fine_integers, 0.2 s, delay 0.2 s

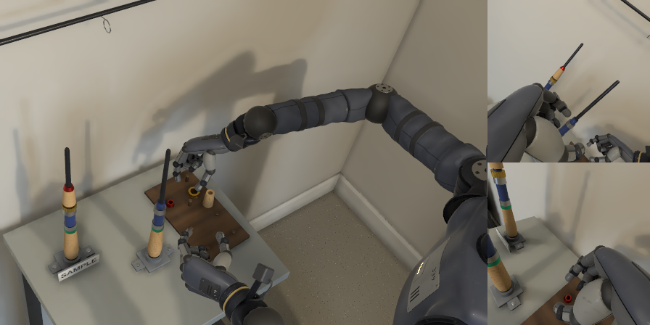R 652 -108 139, 0 44 -90, 100 2 1, 21, tips 15 22 124, 16 72 126, 7 44 74, -10 40 66, -21 39 59. L 528 119 306, 37 -89 -25, -92 -38 0, 27, tips 15 -18 125, 15 -76 125, 6 -43 74, -10 -40 66, -21 -39 60. Camera 365 773 1303, 13 -65 -75, -90 -39 18
65183,-10805,13882,-19456,-19928,-4588,2137,1476,2159,12413,1556,7202,12555,665,4389,7361,-959,3984,6611,-2118,3893,5940,52806,11915,30579,17133,-11449,13227,2715,1489,-1760,12453,1510,-7608,12526,609,-4341,7439,-992,-4011,6611,-2130,-3909,5976

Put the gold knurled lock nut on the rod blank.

65576,-17920,8328,-17169,-22039,-3728,2160,1462,2171,12412,1555,7197,12552,664,4342,7302,-962,3992,6554,-2098,3888,5931,52811,11933,30576,17134,-11443,13229,2725,1451,-1743,12431,1476,-7660,12502,604,-4343,7452,-976,-4020,6647,-2063,-3866,5937
